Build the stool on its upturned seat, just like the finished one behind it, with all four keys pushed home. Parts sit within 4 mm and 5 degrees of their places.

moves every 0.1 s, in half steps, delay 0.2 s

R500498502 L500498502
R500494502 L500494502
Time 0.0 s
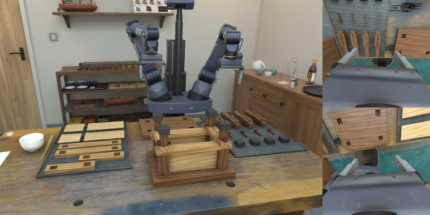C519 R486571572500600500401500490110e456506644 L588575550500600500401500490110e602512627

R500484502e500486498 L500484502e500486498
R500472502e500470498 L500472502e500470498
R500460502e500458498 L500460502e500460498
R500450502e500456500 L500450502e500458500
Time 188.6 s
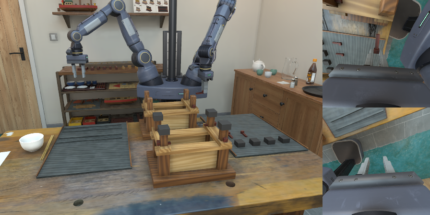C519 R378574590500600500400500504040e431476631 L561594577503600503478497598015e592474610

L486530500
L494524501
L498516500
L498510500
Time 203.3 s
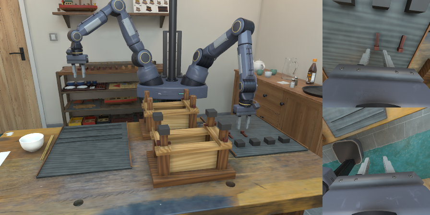C519 R378574590500600500400500504040e432476631 L608635535500600500402500482036e607507571

L500514502
hold
hold
L500498502500500500464
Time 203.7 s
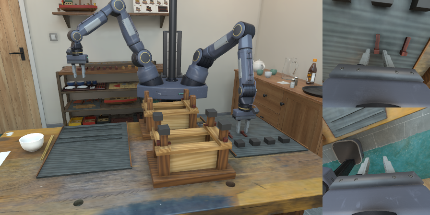C519 R378574590500600500400500504040e432476631 L608639535500600500402500482036e607510569

hold
hold
hold
hold
hold
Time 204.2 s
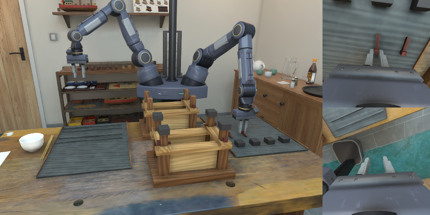C519 R378574590500600500400500504040e432476631 L608639535500600500402500482015e607510569

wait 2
L500482502
L498460500
L490438499500496500500
L478420499500492500500
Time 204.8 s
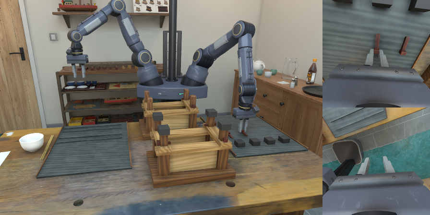C519 R378574590500600500400500504040e432476631 L608636535500600500402500482015e607508570

L455408496502486498500e467438537
L434404493502478498500
L422402490501474496500
L420406488501472496500
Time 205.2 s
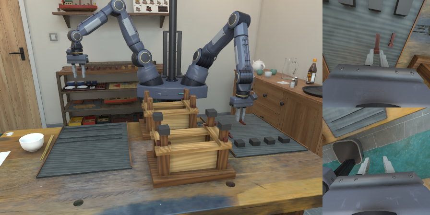C519 R378574590500600500400500504040e432476631 L601618533501600500404501474015e602497577

L418406489502472498500
L418404489502472498500
L416404489501472496500
L414404489501472496500
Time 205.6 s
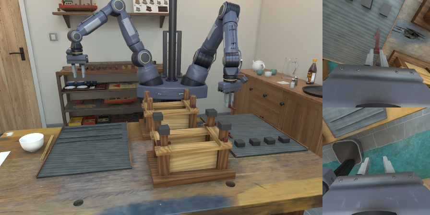C519 R378574590500600500400500504040e432476631 L581595530504600502412504452015e588483587

L412408489502470498500
L410416490502468498500
L402428489501468496500
L390440490499466496500
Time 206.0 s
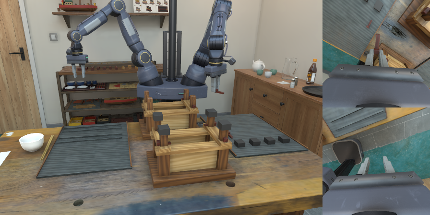C519 R378574590500600500400500504040e432476631 L561575528506600504426507433015e579478591

L382458491498462498500
L378472494498460498500
L376486494498460498500
L372496495496460501500
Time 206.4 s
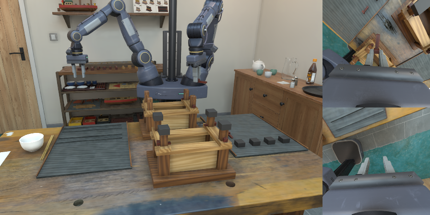C519 R378575590500600500400500504040e432476631 L536565526508600505447509416015e565479588

L372506497496460501500
L377512502496462501500
L375522504494464503500
L376528506495464505500
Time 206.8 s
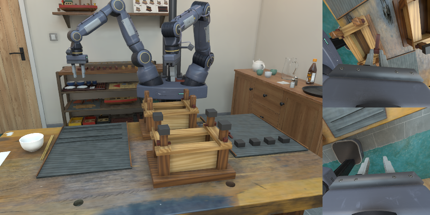C519 R378575590500600500400500504040e432476631 L508565525507600505474507404015e547485584

L376534508495464507500
L380540510493464507500
L394540510493468507500
L404540509495472507500
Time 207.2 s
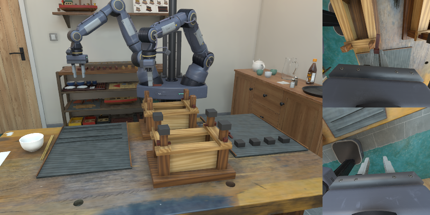C519 R378575590500600500400500504040e432476631 L481573526503600503501503400015e529495582

L434540507497480504500
L462544505496488503500
L484544504498494502500
L499544504
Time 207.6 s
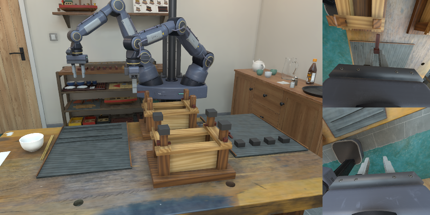C519 R378575590500600500400500504040e432476631 L465582527500600500516500401015e519504582

L506544503
L508544503
L508544503e500512488
L508542503
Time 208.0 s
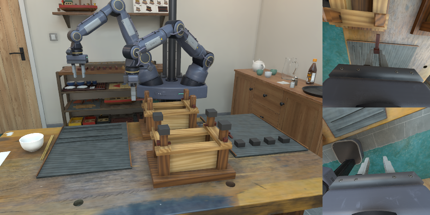C519 R378575590500600500400500504040e432476631 L465592528500600500517500402015e517507580

L506534503
L506526501
L504514501
L504508501
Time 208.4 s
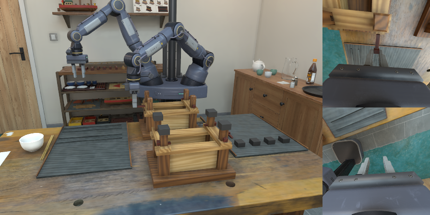C519 R378575590500600500400500504040e432475631 L466600528500600500517500401015e517509579

L502504502
hold
hold
hold
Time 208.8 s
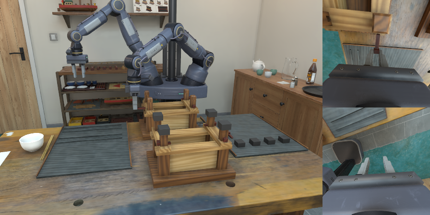C519 R378575590500600500400500504040e432475631 L466602528500600500517500401015e517510578

hold
hold
L504498503
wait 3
L508500501498498502500
L517504504
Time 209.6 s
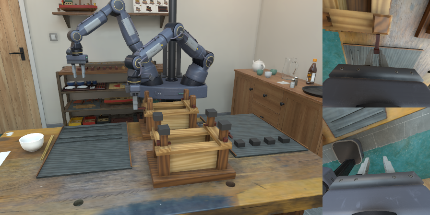C519 R378575590500600500400500504040e432475631 L466602528500600500517500401015e517510578

L521502503
L519500504
L517498504
L517498506
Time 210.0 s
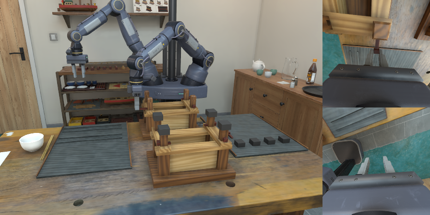C519 R378575590500600500400500504040e432475631 L469603528499600499518500402015e519507579

L513498504
hold
hold
L504500501502500500511
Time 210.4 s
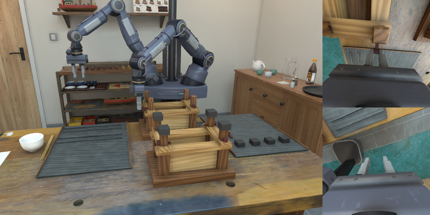C519 R378575590500600500400500504040e432475631 L471602529498600499518499402015e520506579

hold
hold
hold
hold
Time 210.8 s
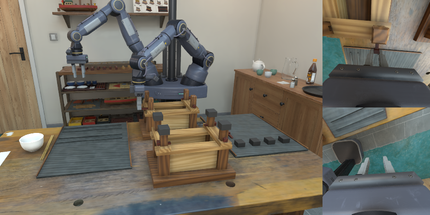C519 R378575590500600500400500504040e432475631 L471602529498600500518500402015e520506578

L502498502
L502496502498500500540
L502482502498504500540
L504470503500512500540
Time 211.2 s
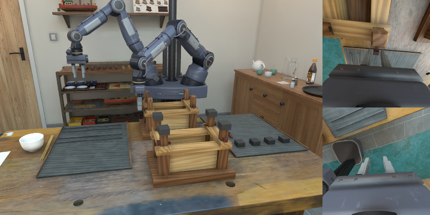C519 R378575590500600500400500504040e432475631 L471603529498600500518500402033e520506578

L506474503500532500540
L513488504500550498535
L515496504500560498500
L517496504500562500500
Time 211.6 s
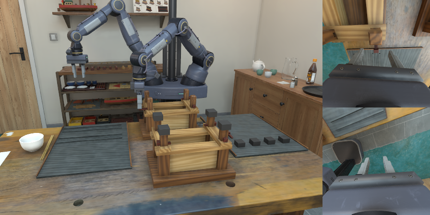C519 R378575590500600500400500504040e432475631 L473598529499600500495500400088e523503578

L517498504500562500500
L519500506500564500500
L519500506498564500500
L519498504498562498500
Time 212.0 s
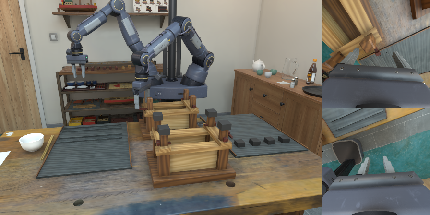C519 R378575590500600500400500504040e432475631 L476598529499600500455500411101e526502577

L517498504500562498500
L515500504500564500500
L510506503500562500500
L502510502500560498474
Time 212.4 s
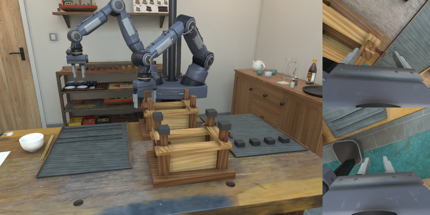C519 R378575590500600500400500504040e432475631 L479598530500600500416499446101e532501574

L498510502500548498500e508516483
L498506502500534500460e508512487
L500504500500518500500
hold
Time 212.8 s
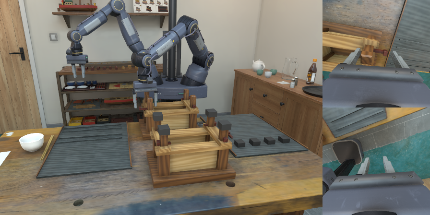C519 R378575590500600500400500504040e432476631 L479600530500600500402500480078e534503571

hold
L502500502500498502489
L504500503
L504500503498500502489
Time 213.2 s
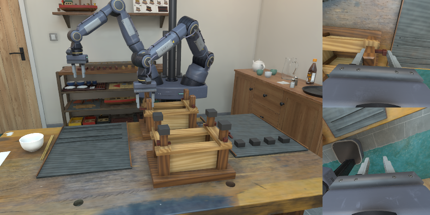C519 R378574590500600500400500504040e432476631 L479600530501600500402501483058e534503570

L506500503
L506500503500500500487
L508500503
L506500503500500502481
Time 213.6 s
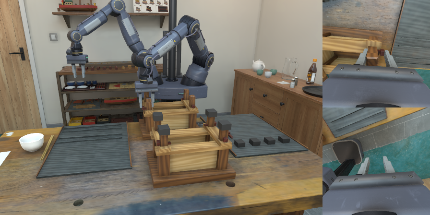C519 R378575590500600500400500504040e432476631 L481600530501600500402501483038e536502571

L508500503
L508500503
L508500503
hold
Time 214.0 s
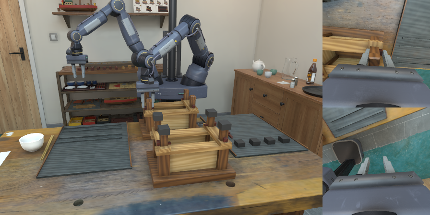C519 R378575590500600500400500504040e432476631 L482601530500600500401500483037e536502571

hold
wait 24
L503498504500500500511
hold
hold
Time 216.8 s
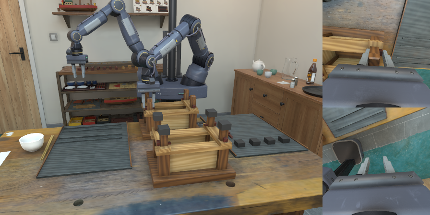C519 R378575590500600500400500504040e432476631 L483601530500600500402500483037e538501571

L502498502500500498500
hold
hold
L502494502
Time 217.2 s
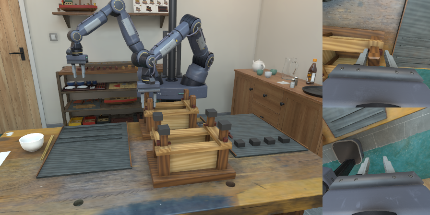C519 R378575590500600500400500504040e432476631 L483601531500600500402500483048e537501571

L500480502
L500458500500500502500
L502432502
L514416498500502502488
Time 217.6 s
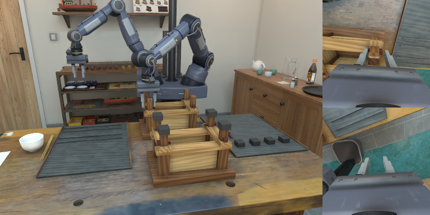C519 R378575590500600500400500504040e432476631 L483598530500600500402500483048e538499572

L545416488505506505500
L578436480511508507500
L604456476511510507500
L613476485507508505500
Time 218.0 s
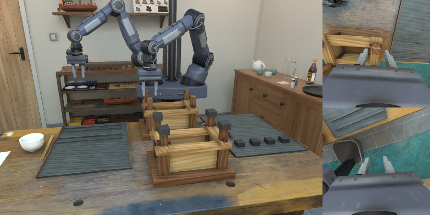C519 R378575590500600500400500504040e432476631 L487583529498600501401498485048e544494574

L620488494
L621498500
L622510504
L618520505
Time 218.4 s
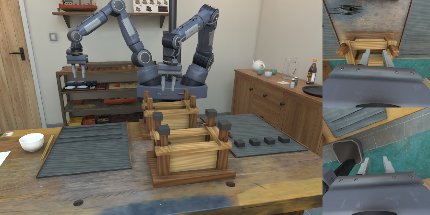C519 R378574590500600500400500504040e432476631 L514577525494600506401495490036e567487577

L618536507500498498500
L610548510497496496500
L602560511497496496500e547506504
L600568511497496496500
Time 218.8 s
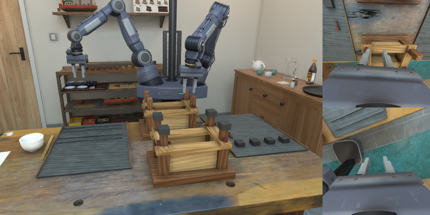C519 R378574590500600500400500504040e431476631 L536581526494600506401495489036e577485580

L598572511496496497500
L598572511496496497500
L598572511496496497500
L596574511496496497500
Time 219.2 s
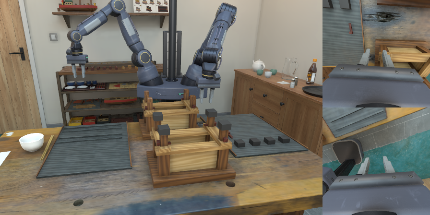C519 R378575590500600500400500504040e431476631 L561598528497600503401497486036e588488580

L594572512496496497500
L586570511
L564564510498498498500
L543558506
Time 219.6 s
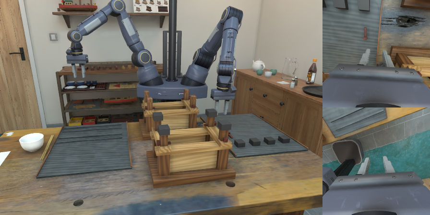C519 R378574590500600500400500504040e432476631 L579612530499600501401499483036e593492577

L521548503
L508536501
L502516500
hold
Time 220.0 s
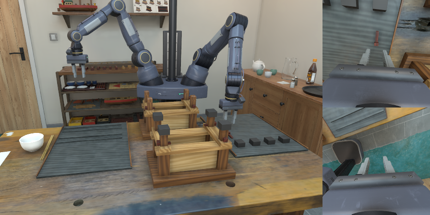C519 R378574590500600500400500504040e432476631 L589626531499600500402499482036e598501571

hold
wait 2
L498500502
hold
hold
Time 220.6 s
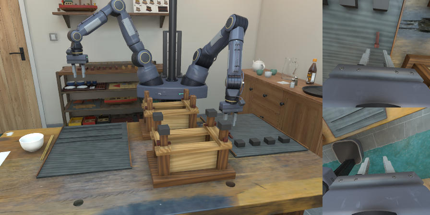C519 R378574590500600500400500504040e432476631 L589627531500600500402500482036e597501570

L498512500
L498526500
L500536500
L500538502500498498500
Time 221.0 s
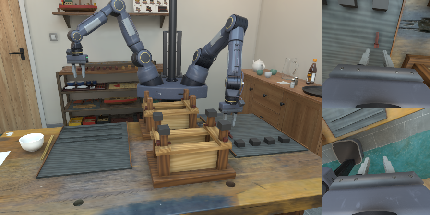C519 R378574590500600500400500504040e432476631 L588629531500600500402500482036e597503568

L500534502
L500528502
L502516502
hold
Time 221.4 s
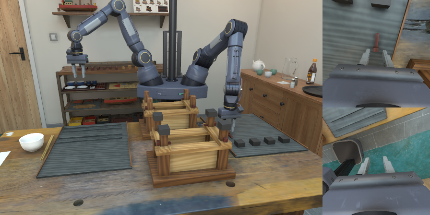C519 R378574590500600500400500504040e432476631 L588636531501600500402501482036e596507565

L500498502
L500498502500500500464
hold
hold
hold
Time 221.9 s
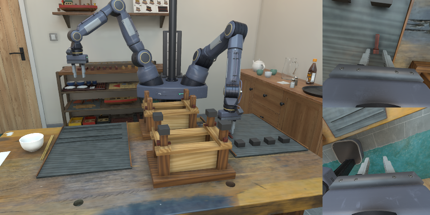C519 R378574590500600500400500504040e432476631 L588638531501600500402501482036e595509564

hold
hold
hold
hold
